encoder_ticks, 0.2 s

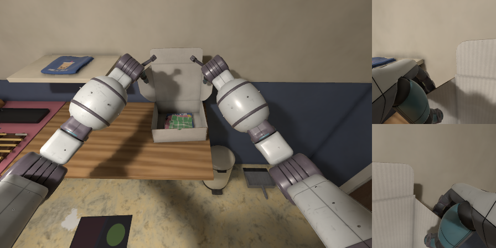R joints 66 16 -35 83 -3 -73 78, 969 -121 1081, 51 21 -83, 72 -63 28, 33, tips 23 31 153, 29 89 154, 6 81 154. L joints 68 27 -38 84 6 -69 79, 969 223 1084, 51 -19 -84, -72 -63 -29, 33, tips 22 -32 153, 30 -88 154, 6 -83 154. Torso joints 524. Base. Head 0 43. Camera 165 0 1504, 73 0 -68, 0 -100 0
2797,2229,1651,2987,2014,1222,2940,33,23,31,153,29,89,154,6,81,154,2817,2358,1611,3003,2119,1261,2951,33,22,-32,153,30,-88,154,6,-83,154,524,0,0,2048,2047,2538

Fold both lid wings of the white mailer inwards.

2796,2238,1650,2992,2029,1228,2919,53,22,19,153,29,94,154,6,97,154,2816,2367,1609,3006,2133,1269,2931,54,22,-20,153,30,-94,154,6,-103,153,524,0,0,2048,2046,2538
